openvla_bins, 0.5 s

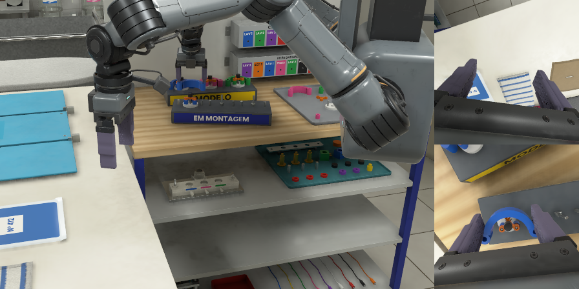R -90 -225 2005, -2 78 62, 100 2 0, 78. L -189 10 1075, -2 91 42, -17 41 -90, 94. Base. Camera 770, 2 -91 -42

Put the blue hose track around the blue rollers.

126 128 127 128 128 128 195 128 128 128 128 128 128 255 128 128 128
